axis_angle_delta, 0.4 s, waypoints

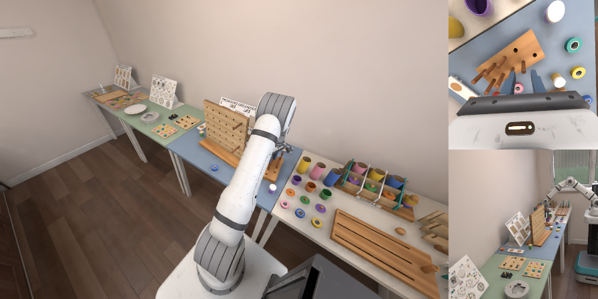R 151 -592 131, 0 1 -100, 31 95 1, 32. Base. Head -51 42. Camera -24 85 790, 47 -57 -67, -78 -63 0

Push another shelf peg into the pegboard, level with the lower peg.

position: 0.1 0.0 -5.5; rotation: -0.58 -0.42 0.70 0.7
base: 0.0 0.0 0.0
